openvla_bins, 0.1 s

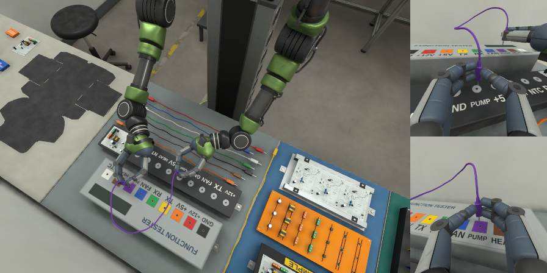R -245 135 664, -28 90 -33, -96 -27 8, 5, tips 0 -11 143, 12 11 146, -12 11 146. L -84 117 728, -68 69 -22, -72 -61 32, 5, tips 0 11 143, 12 -11 146, -12 -11 146. Base. Camera 796, -1 -42 -91

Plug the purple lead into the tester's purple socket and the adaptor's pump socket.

128 128 128 128 128 128 0 128 128 128 128 128 128 128 128 128 128 128 128 128 128 128 0 128 128 128 128 128 128 128 128 128 128 128 128
